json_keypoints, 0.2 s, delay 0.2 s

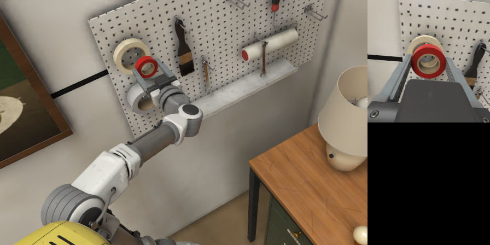R 437 -208 628, 100 -1 -6, -1 -100 0, 60. Camera -307 -15 1295, 59 -21 -77, -48 -87 -13
{"arm": {"points": [317.0, -207.1, 634.9, 437.1, -168.0, 627.9, 436.5, -248.1, 627.9]}}

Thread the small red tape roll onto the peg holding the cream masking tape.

{"arm": {"points": [335.9, -200.6, 642.4, 456.0, -166.6, 636.2, 455.4, -236.7, 636.2]}}
